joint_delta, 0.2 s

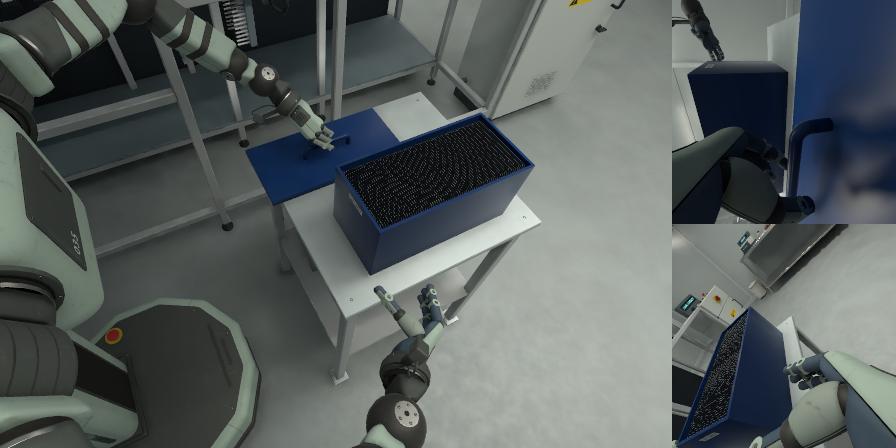R joints 114 74 31 105 -14 -16 10, 523 -249 601, 18 98 -9, 87 -20 -45, 81, tips 13 -10 103, 18 89 104, 3 90 105, -11 90 102. L joints 95 40 32 75 -23 -18 -131, 620 215 458, 64 -8 -76, 0 99 -10, 21, tips 12 -16 105, 13 -62 105, 5 -37 62, -8 -34 56. Torso joints 609. Camera 296 -414 1172, 27 47 -84, 89 -46 3

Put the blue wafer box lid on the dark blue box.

L492497502492497500501501t500500500i500500500m500500500r501500500
